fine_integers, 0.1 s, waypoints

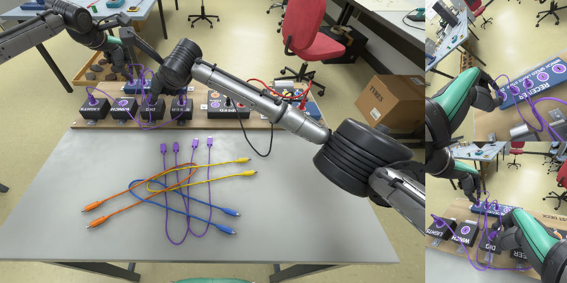R 599 168 66, 0 56 -83, 99 -8 -6, 0, tips 9 38 124, 25 55 126, 7 45 63, -10 43 56, -22 41 51. L 719 267 70, -1 -8 -100, -100 -3 1, 8, tips 15 -31 124, 15 -64 125, 7 -43 73, -10 -41 64, -21 -39 58. Base. Head 0 40. Camera 162 0 400, 64 0 -77, 0 -100 0
59938,16847,6551,-19594,-17743,-5413,0,902,3778,12372,2457,5480,12609,660,4483,6261,-1015,4286,5623,-2231,4129,5057,71877,26743,6955,22035,-21454,830,783,1530,-3054,12393,1532,-6383,12511,670,-4291,7254,-981,-4147,6358,-2138,-3907,5844,0,0,0,4,6966

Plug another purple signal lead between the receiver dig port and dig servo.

60085,16980,6134,-19809,-17623,-5319,0,1691,5461,11792,1971,3687,11808,646,4495,6298,-1011,4379,5535,-2200,4133,5044,72077,26543,7355,22247,-22219,-415,784,1500,-3025,12395,1533,-6444,12575,665,-4318,7394,-982,-4117,6439,-2131,-3945,5931,-22,-52,-2,31,6955
